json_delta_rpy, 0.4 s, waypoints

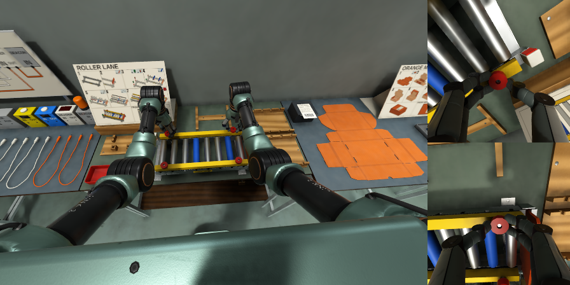R 625 -147 97, 0 0 -100, -2 -100 0, 20, tips 0 -20 144, 12 18 146, -12 18 146. L 631 187 97, 0 0 -100, 59 81 0, 20, tips 0 19 145, 12 -20 146, -12 -15 146. Base. Camera 130 -6 730, 55 -4 -83, -8 -100 0

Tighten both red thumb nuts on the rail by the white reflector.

{"right": {"position": {"x": -1.5, "y": 0.0, "z": 2.3}, "rotation": {"roll": 0.0, "pitch": 0.0, "yaw": -0.1}, "grip": 0.23, "thumb": {"thumb_x": 0.0, "thumb_y": -4.9, "thumb_z": 0.4}, "index": {"index_x": 0.0, "index_y": 5.7, "index_z": 0.4}, "middle": {"middle_x": 0.0, "middle_y": 5.9, "middle_z": 0.4}}, "left": {"position": {"x": -1.3, "y": 0.0, "z": 1.1}, "rotation": {"roll": 0.1, "pitch": 0.1, "yaw": -0.4}, "grip": 0.23, "thumb": {"thumb_x": 0.0, "thumb_y": 5.1, "thumb_z": 0.4}, "index": {"index_x": 0.0, "index_y": -4.7, "index_z": 0.3}, "middle": {"middle_x": 0.0, "middle_y": -5.5, "middle_z": 0.3}}, "base": {"forward": -0.1, "left": 0.1, "turn_left": 0.0}}
